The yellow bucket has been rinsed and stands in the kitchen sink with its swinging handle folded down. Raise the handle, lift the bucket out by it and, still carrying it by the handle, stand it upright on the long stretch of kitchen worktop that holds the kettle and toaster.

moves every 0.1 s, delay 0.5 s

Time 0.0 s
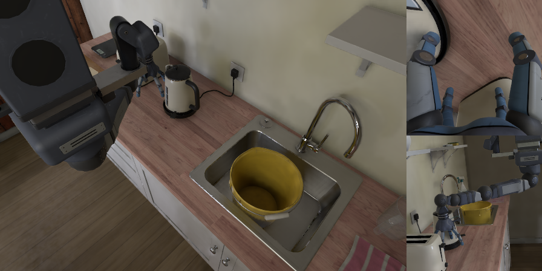C550 R437710507500600500429500570150t500414647i586500647m500586647r414500647e429650441

hold
B498499501
B494495503
B487489507
B481483510
B475478513
B469473516
B464468519
B460464521
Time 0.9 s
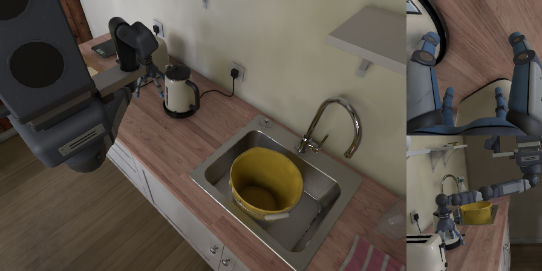C550 R436710505500600500428500570150t500414647i586500647m500586647r414500647e429650440

B457461523
B453459525
B451457527
B449455527
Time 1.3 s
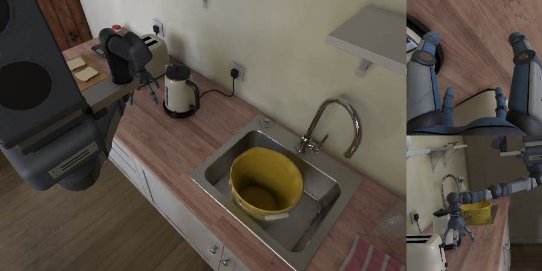C550 R428710490500600500425500566150t500414647i586500647m500586647r414500647e425650426

B449454527
B449453528
B449454528
B450456527
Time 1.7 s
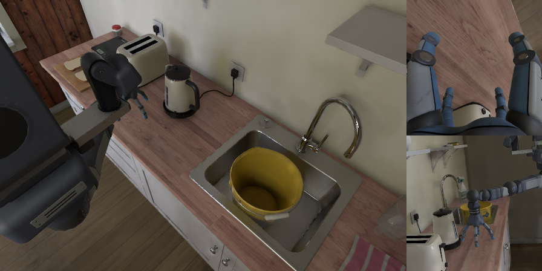C550 R418710464500600500421500561150t500414647i586500647m500586647r414500647e419650401

B453458525
B456460523
B459464522
B463468520
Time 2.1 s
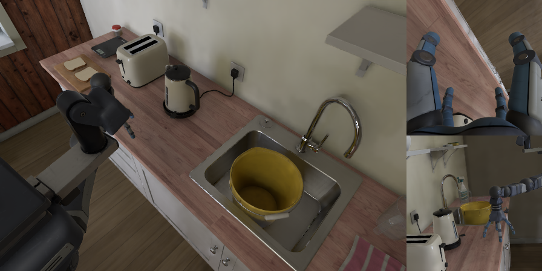C550 R408710433500600500416500554150t500414647i586500647m500586647r414500647e414650370

B468472517
B473476514
B479481511
B485487508
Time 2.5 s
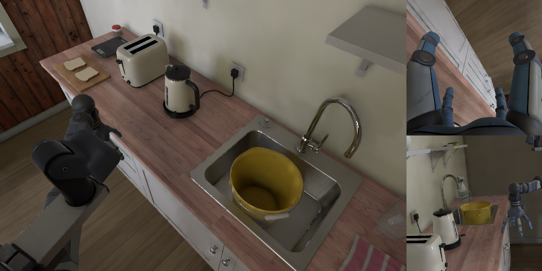C550 R401710404500600500412500547150t500414647i586500647m500586647r414500647e412650342

B491493505
hold
hold
hold
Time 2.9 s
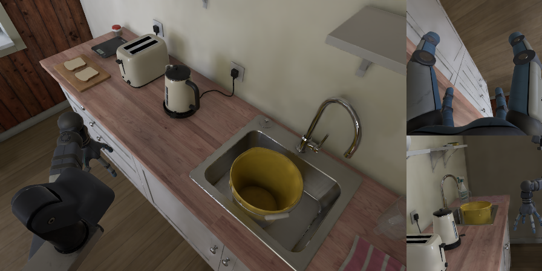C550 R398710385500600500410500543150t500414647i586500647m500586647r414500647e412651322

hold
R505499501501497499500t500501500
R512499503502494498500t500504500i496500500m500496500r504500500
R525500504503492497500t500507500i493500500m500493500r507500500
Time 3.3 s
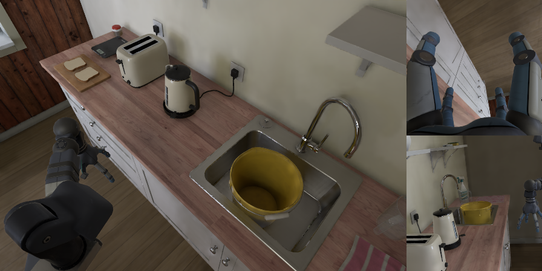C550 R397710381500600500409500542150t500414647i586500647m500586647r414500647e412651316

R536499506505490496500t500510500i490500500m500490500r510500500
R546501506507490494500t500510500i490500500m500490500r510500500
R550502506509492493500t500509500i489500500m500489500r511500500
R552502504510494493500t500506500i489500500m500489500r511500500
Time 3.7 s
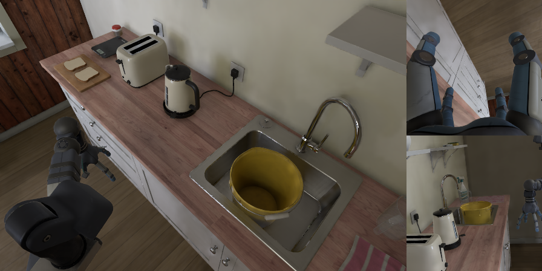C550 R398709381501600501408500539150t500415647i586500647m500586647r414500647e413652316

R552502502510495493500t500505500i489500500m500489500r511500500
R552502500510496492500t500505500i489500500m500489500r511500500
R552502498510497492500t500506500i489500500m500489500r511500500
R552501495510497493500t500507500i489500500m500489500r511500500
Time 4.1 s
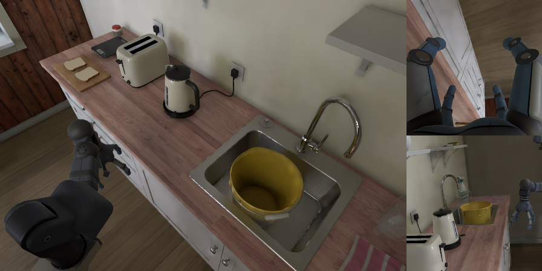C550 R415709384508599511403505526131t500427647i574500647m500574647r426500647e421665315

R552501493510498493500t500508500i489500500m500489500r511500500
R551501490510498492500t500509500i489500500m500489500r511500500
R550500488510498492500t500509500i488500500m500488500r512500500
R550499485510499492500t500509500i495500500m500495500r505500500
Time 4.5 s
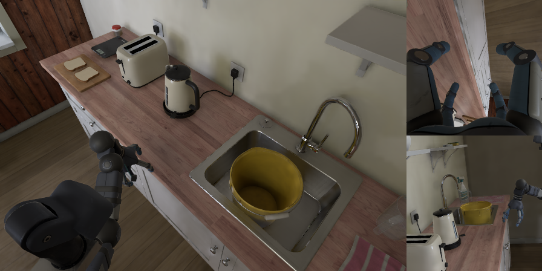C550 R439710385517595527403512520111t500434647i561500647m500561647r439500647e433679311

R549498483510499491500t500509500i495500500m500495500r505500500
R548498480510499491500t500509500
R547497478510498491500t500505500
R546496476509498490500t500506499
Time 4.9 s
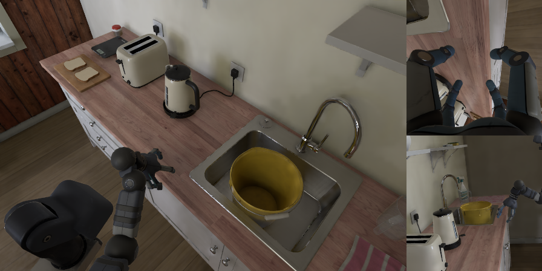C550 R462710382526587541404520518088t500444647i548500647m500548647r452500647e444691304

R545496474509498490500t500505499i492500498m500492498r508500498
R544496471509497489500t500502500i499500500m500499500r501500500
R543495469509497488500t500501500
R541495468508496488500e510518464
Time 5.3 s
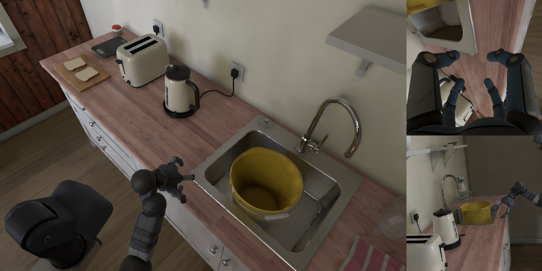C550 R484709374536576555407529520072t500455647i542500647m500542647r458500647e454701293

R541495467507496488500i502500500m500502500r498500500e509516464
R541496465507495487500
R541497465507494486500
R541501466507493487500
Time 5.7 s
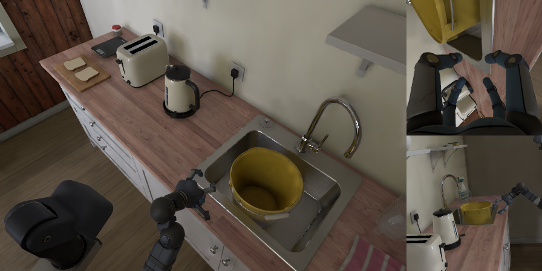C550 R504707363544561566411541521064t500459646i538500646m500538646r462500646e461710279

R542502468507493488500
R543505469507493489500
R543509471507494491500
R544511472507495493500
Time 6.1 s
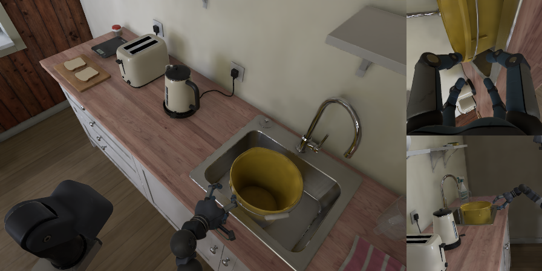C550 R522705348549544575419556520066t500459646i541500647m500541647r459500647e466716264

R543512474507497494500
R540512475508498496500
R535511478507499497500
R527509483505500498500
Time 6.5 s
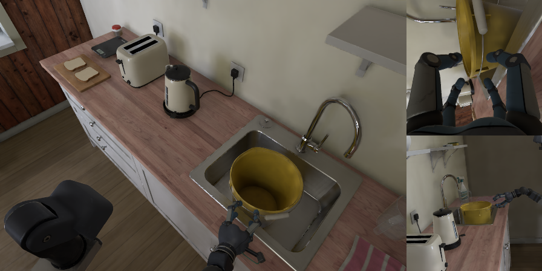C550 R540706334547528584428567518066t500459646i541500647m500541647r459500647e470719250

R517507489503501499500
R508503495502501500500
R503501498
hold
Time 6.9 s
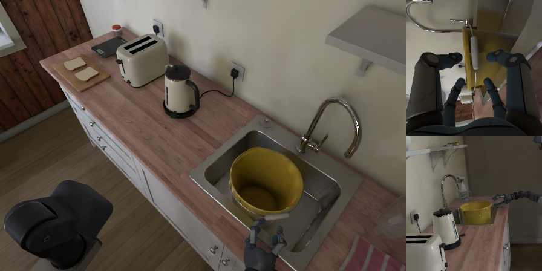C550 R558711323544515588433570522066t500459646i541500647m500541647r459500647e477717242

hold
hold
hold
R501499508
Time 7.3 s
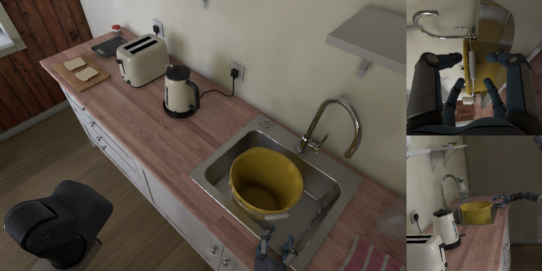C550 R565713319545510589434570526066t500459646i541500647m500541647r459500647e481714240

R503499515
R505499521
R505499524
R505498522
R503497516
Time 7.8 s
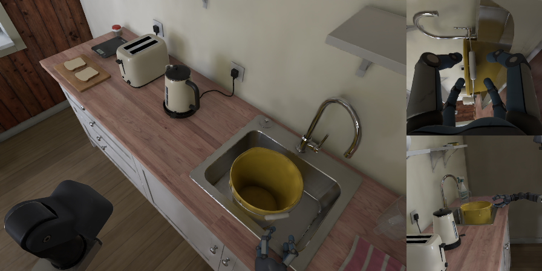C550 R565713319545510589434570526066t500459646i541500647m500541647r459500647e481714240

R501492508499501500500
R501485502
R500476500500503499500
R500467501500504498500
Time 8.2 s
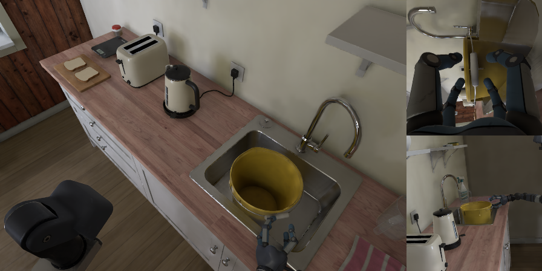C550 R567712329545510589434570526066t500459646i541500647m500541647r459500647e484712244

R498464505500504499500
R499462509500505499500
R498464514500505498500m499499500
R497466517500505498500
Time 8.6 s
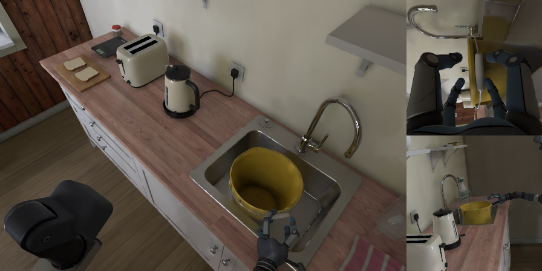C550 R568708331546511588434571526067t500459646i541500647m500542647r459500647e485710247

R496468521500505498500
R496471525500505498500m499499500
R496474529500505498500
R495477530500505498500
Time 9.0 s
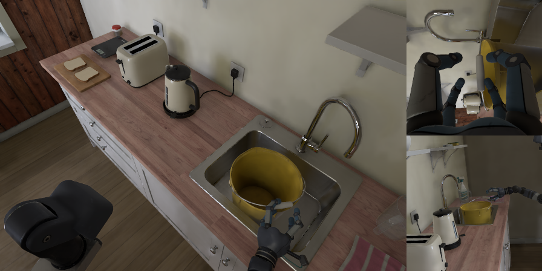C550 R568692334553510584438572530066t500459646i541500647m501541647r459500647e485709250

R495483529500505499500
R496488527500504499500
R497492523500503498500
R497495518500503499500
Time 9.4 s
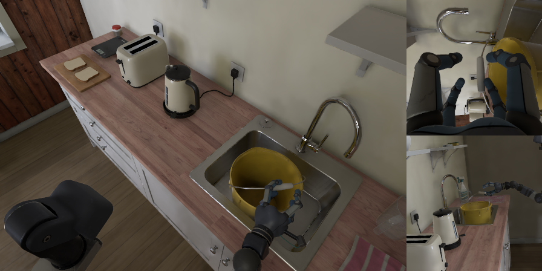C550 R566678344559509580442574535066t500459646i541500647m500541647r459500647e485706258

R497497514499503499500
R498498511
R499500508500501500500
R500500506
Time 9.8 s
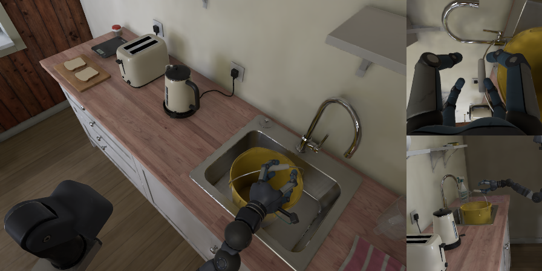C550 R565671356564507577446575538066t500459646i541500647m500541647r459500647e483702269

Rm501500500
hold
hold
R499511501t500503500i496500500m500496500r504500500
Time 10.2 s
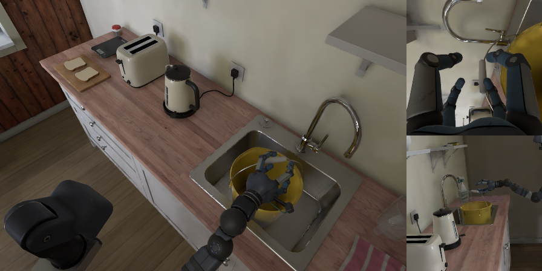C550 R564670362566507575448576539066t500459646i541500647m499541647r459500647e481700275

R499521503t500505500i495500500m500495500r505500500
R497517510i495500500m500495500r505500500
R496507518t500505500i495500500m500495500r505500500
R495502521t500505500i495500500m500495500r505500500
R495501518i495500500m500495500r505500500
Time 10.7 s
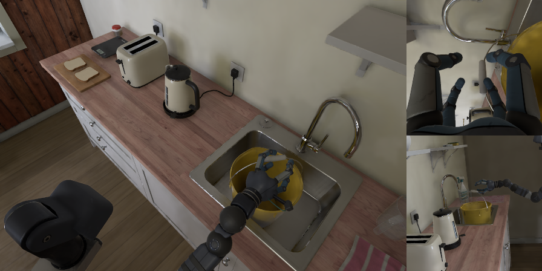C550 R564670363567507574448576539066t500459646i541500647m500541647r459500647e481700276

R497499511t500505500i495500500m500495500r505500500
Rt500504500i495500500m500495500r505500500
Rt500504500i495500500m500495500r505500500
Rt500504500i495500500m500495500r505500500
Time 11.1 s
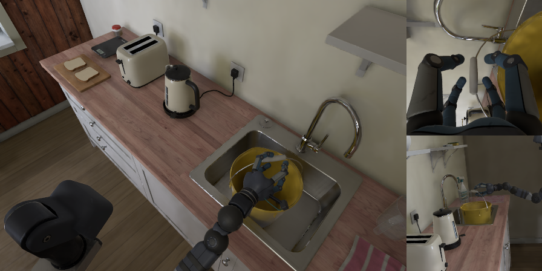C550 R563676367566507574448576539055t500464646i536500647m500535647r464500647e479700278

Rt500504500i495500500m500495500r505500500
Rt500504500i495500500m500495500r505500500
Rt500504500i494500500m500495500r506500500
Rt500504500i494500500m500494500r506500500
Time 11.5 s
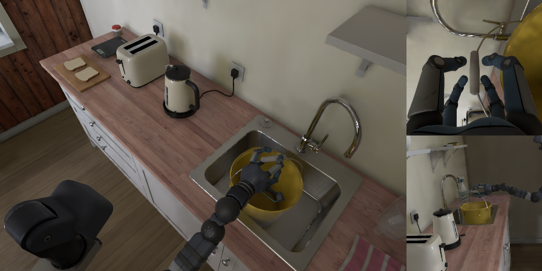C550 R561676373567507574448576539043t500470646i530500647m500530647r470500647e478698281

Rt500504500i494500500m500494500r506500500
Rt500504501i494500500m500494500r506500500
Rt500504500i496500499m500494499r506500499
Rt500505500i499500499m500499499r501500499
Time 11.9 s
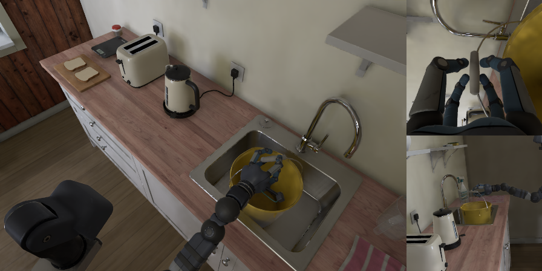C550 R561676373567507574448576539033t500475646i525500647m500524647r475500647e478698281

Rt500502499i495500498m500495498r505500498
Rt500506497i488500495m500489495r511500495
R500499500t500507496i485500493m500485493r514500494
R500494500
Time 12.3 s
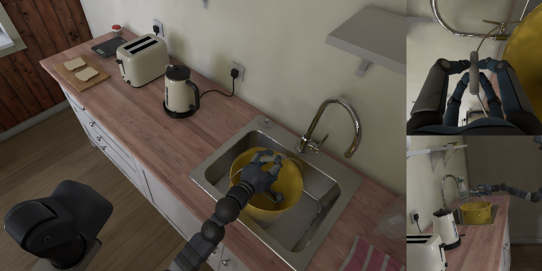C550 R561676372567507574448576539023t500480647i519500648m500519647r481500647e478698281

R500487500m499487494
R501477501t500507496i485499493m499486493
R502468501t500508496i483499492m499485493r513501494
R502460502t500509496i482499491m499483492r514501493
R502453502500499499500t500509496i481499490m498482491r515501492
R502449502500496499500
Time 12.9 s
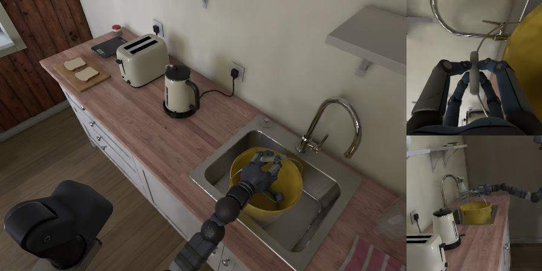C550 R561676372567508574448576539019t500483646i518501647m501517647r484500647e478698281

R502447500501493500500
R499448501500491500500m498483491
R494449503500491500500
R482457509500491500500
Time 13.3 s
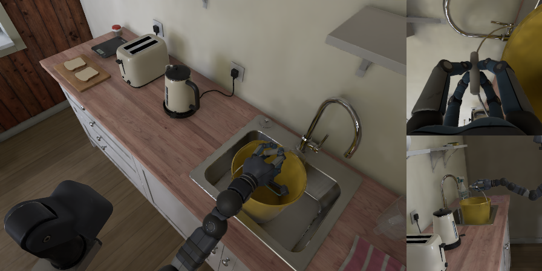C550 R562663373567507574448576539018t500483646i518501647m501517647r485500646e481692284

R469467515500491500500
R460478520500491501500
R457484522500491500500
R455489524500491500500
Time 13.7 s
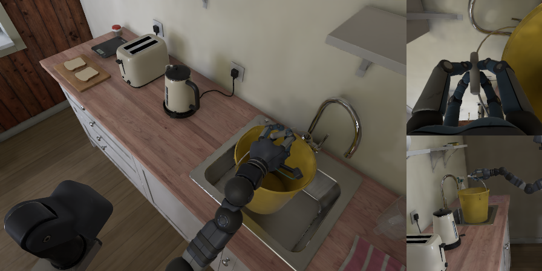C550 R562641374560507580445576534017t500483646i518501647m501517647r485500646e490679285

R455493524501491500500
R454494523501491500500
R454496523500491500500
R454496523500491500500r514502493
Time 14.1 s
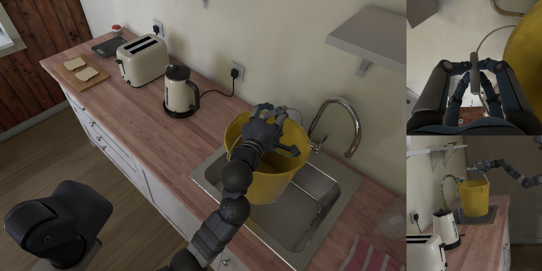C550 R549626380549507587441576527017t500483646i518500647m502516647r485500646e493668288

R454497523500491500500
R455498523500491500500
R455499524500491500500
R454500524500491500500
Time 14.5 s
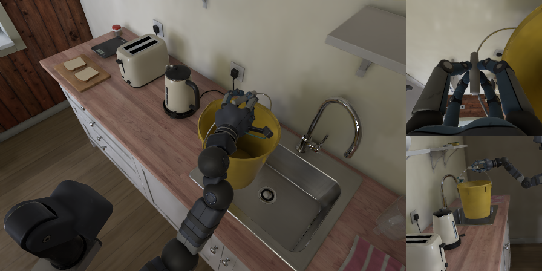C550 R529623390537507593438576519017t500483646i518501647m501516647r485500646e487667294

R454500523500491500500
R455501523500491500500
R455502523501491500500
R456505522501492500500
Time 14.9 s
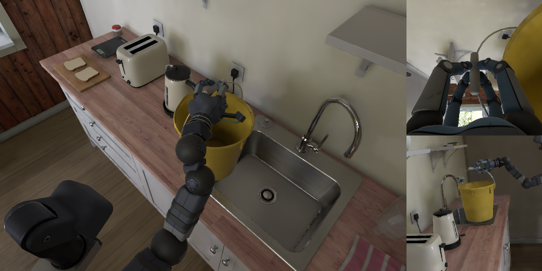C550 R508622400524507597436576510017t500483646i518500647m501516646r485500646e480665300

R460508520500493500500
R470513516500495500500
R480517510500497500500
R489517505t501509496i480499490r513503494
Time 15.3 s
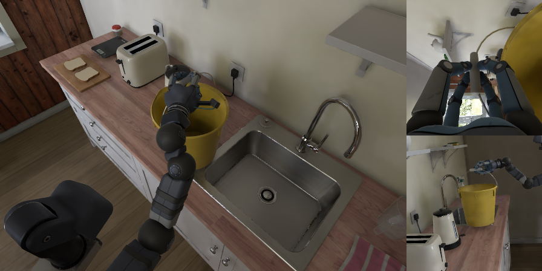C550 R488622411511507599435576501017t500483646i518500647m501516647r485500646e471664306

R496512502
R500507500
hold
hold
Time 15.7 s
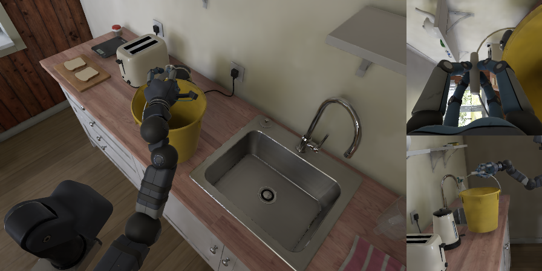C550 R471626420500507600435576495017t500483646i518501647m501516647r485500646e463665310

hold
hold
hold
R500501500t501509495r514502493
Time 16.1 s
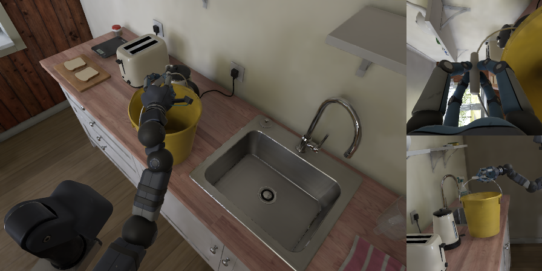C550 R468632421499507600435576494017t500484646i518501647m501517647r485500646e460669310

R500503500t501509495
R500504500t501509495
R500503501t501508496r514503493
R500504501t501508496
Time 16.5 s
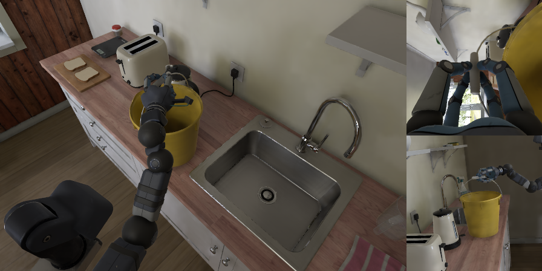C550 R468632421499507600435576494017t500484646i518501647m501517647r485501646e460669309

R500504500t501508496
R500499500500500500500t501509495i480499489m498483491
R500499500t501509495
Rt501509496i481499490m498484492
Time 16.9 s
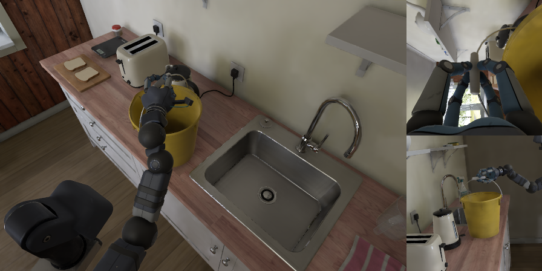C550 R468633421499507600435576494017t500484646i518501647m501517647r485500646e460670309

Rt501509496
Rt501509496
Rt501509496
Rt501508496r513503494
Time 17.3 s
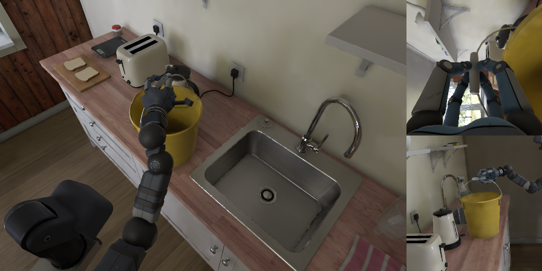C550 R468634421499507600435576494017t500483646i517500647m501516646r484500646e460671309

R500500500t501504498i491499496m499492497r506501497
R500500499t500500499i500500501m500499500r501500500
Rt500499500i501500500m500501500r499500500
R500500499
R500500499t500499500i500500499m500501499r499500499
R500500498t500498500i501500499m500501499r499500499
R500500498t500494500i505500499m499506499r494500499
R500500497t500491500i510500499m499509500r490500500
R501500492t500489500i511500499m499511500r488500500
R501499484t500489500i511500500m500512500r488500501
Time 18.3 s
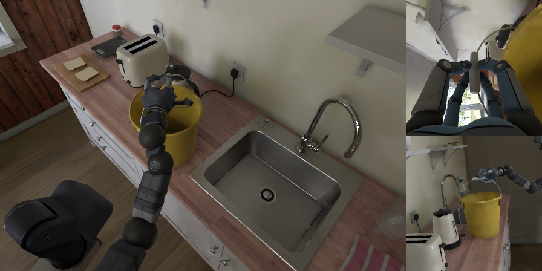C550 R468634421499507600435576495021t500482646i520500648m501518647r483500647e460671309

R500498474t500489500i511500500m500512500r488500500
R499498465t500489500i511500500m500512500r488500500
R500497460t500491500i510500500m500510500r489500500
R500497458
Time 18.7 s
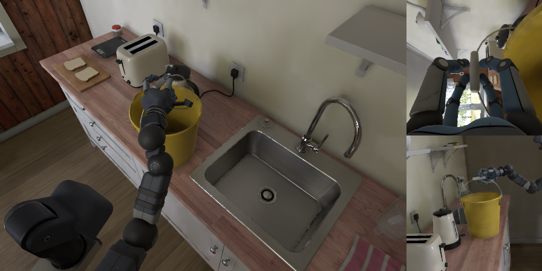C550 R468634419499507600435576494034t500474646i525500647m500524646r476500646e460672309

R501497460
R501498464
R501499476
R501500490
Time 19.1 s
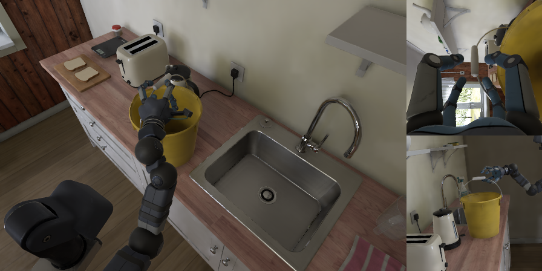C550 R468633407500506600435576495061t500461646i538501646m500538646r462500646e464677305

hold
hold
hold
hold
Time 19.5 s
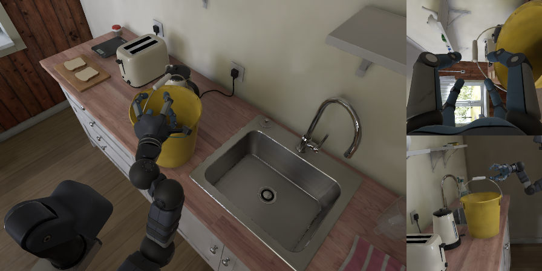C550 R468631390500506600435576496070t500457646i543500647m500543646r457500646e472677301

hold
hold
hold
hold
